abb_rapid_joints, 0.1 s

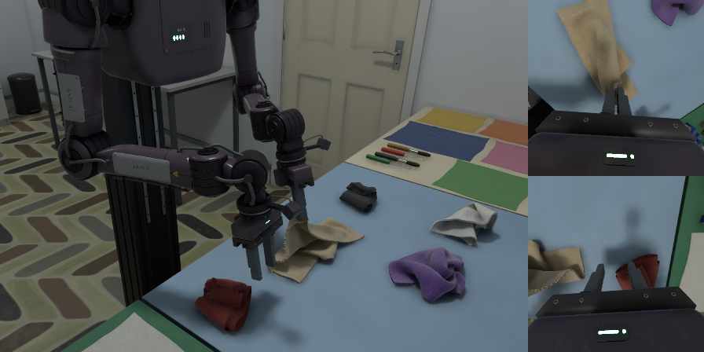R joints -5 5 -16 102 -18 -87 29, 438 -126 872, 17 0 -98, 8 -100 1, 42. L joints -4 14 -41 110 28 -86 72, 402 66 899, 26 -1 -96, 80 -56 23, 4. Torso joints 860. Base. Camera 853 -688 1425, -53 72 -45, 80 60 2
T_ROB_R: MoveAbsJ [-4.8,5.5,-15.7,102.5,-17.5,-86.5,29.2], vmax, fine, tool0;
T_ROB_R: g_MoveTo 42.1;
T_ROB_L: MoveAbsJ [-3.6,14.1,-41.3,110.3,27.5,-85.9,71.5], vmax, fine, tool0;
T_ROB_L: g_MoveTo 3.9;
Set_torso [860.0];
Set_base [0.0,0.0,0.0];

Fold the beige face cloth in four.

T_ROB_R: MoveAbsJ [-4.8,5.5,-15.8,102.4,-17.5,-86.5,29.2], vmax, fine, tool0;
T_ROB_L: MoveAbsJ [-4.0,21.3,-49.7,115.2,34.8,-84.2,81.3], vmax, fine, tool0;
T_ROB_L: g_MoveTo 0.0;
Set_base [-0.1,0.2,0.0];
